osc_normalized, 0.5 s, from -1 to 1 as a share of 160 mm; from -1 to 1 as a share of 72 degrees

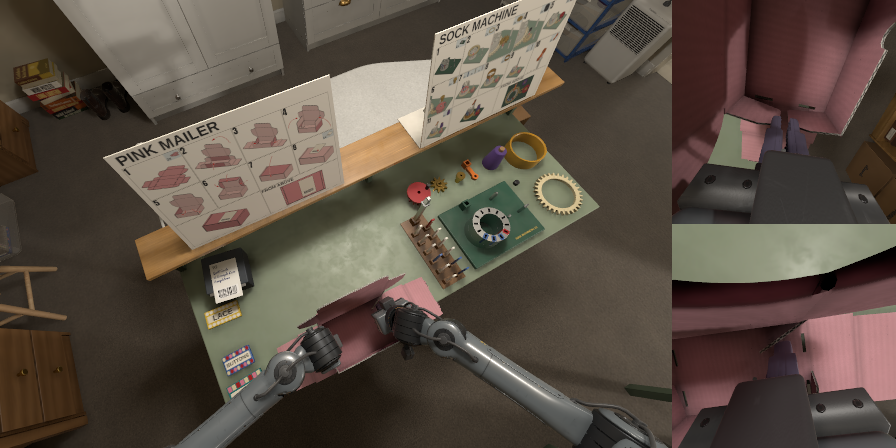R 321 -129 36, 29 18 -94, 47 -88 -2, 0. L 214 31 63, 0 0 -100, -89 -46 0, 10. Base. Head 0 68. Camera 217 0 943, 37 0 -93, 0 -100 0

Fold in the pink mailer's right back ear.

[0.060, 0.127, -0.019, 0.002, -0.030, -0.019, 1.00, 0.000, 0.000, 0.000, 0.000, 0.000, 0.000, 0.74, 0.000, 0.000, 0.000, 0.000, 0.000]
